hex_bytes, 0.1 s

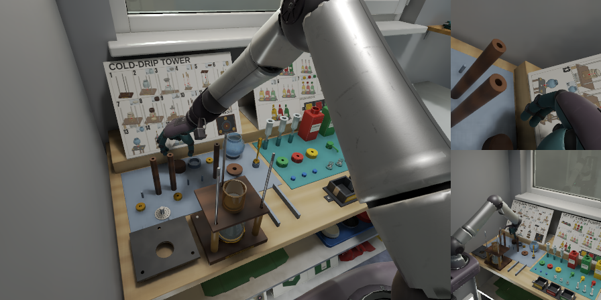R -124 496 598, -2 99 14, -100 -3 8, 63, tips 15 8 125, 24 85 125, 6 86 126, -9 40 65, -21 39 60. Base. Camera 1383, 4 63 78, 100 -6 0

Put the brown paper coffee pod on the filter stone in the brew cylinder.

8077FF837800800800574800800800800800800800800800800800800800800800800800800
